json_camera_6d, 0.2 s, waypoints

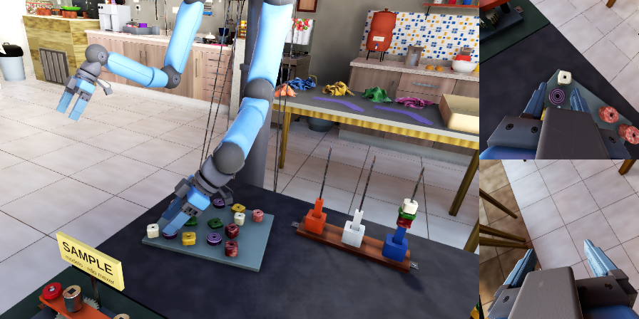R -592 -162 1055, -43 90 -5, -75 -33 58, 94. L -175 156 762, -67 72 18, -23 -43 87, 48. Base. Camera 536, 6 -90 -43
{"right": {"position": [-0.592, -0.162, 1.055], "rotation": [-0.508, -0.286, -0.813, -0.745, -0.327, 0.581], "gripper": 0.094}, "left": {"position": [-0.175, 0.156, 0.762], "rotation": [-0.703, -0.545, -0.456, -0.229, -0.434, 0.871], "gripper": 0.048}, "base": [0.000, 0.000, 0.000]}

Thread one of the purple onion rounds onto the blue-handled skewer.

{"right": {"position": [-0.592, -0.162, 1.055], "rotation": [-0.512, -0.277, -0.813, -0.745, -0.328, 0.580], "gripper": 0.094}, "left": {"position": [-0.176, 0.175, 0.773], "rotation": [-0.704, -0.544, -0.456, -0.230, -0.434, 0.871], "gripper": 0.048}, "base": [0.000, 0.000, 0.000]}
